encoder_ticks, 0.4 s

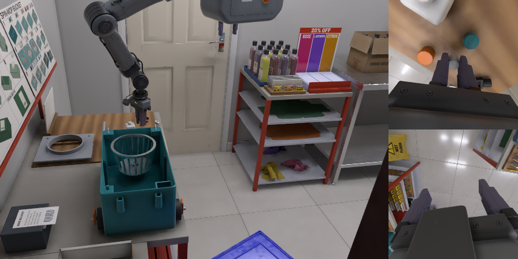R joints 101 49 -118 95 -70 6 135, 502 -329 343, 0 0 -100, 0 -100 0, 94. L joints 18 70 -83 105 -28 -33 25, 185 375 52, 1 0 -100, 98 20 1, 21. Torso joints 708. Base. Camera -1148 916 795, 74 -47 -48, -51 -86 4
3200,2606,704,3133,1253,2112,3589,94,2247,2843,1100,3245,1726,1673,2334,21,708,0,0,2048

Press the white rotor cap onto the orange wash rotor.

3201,2606,704,3133,1253,2111,3589,94,2192,2988,1093,3392,1793,1663,2417,10,708,0,0,2048
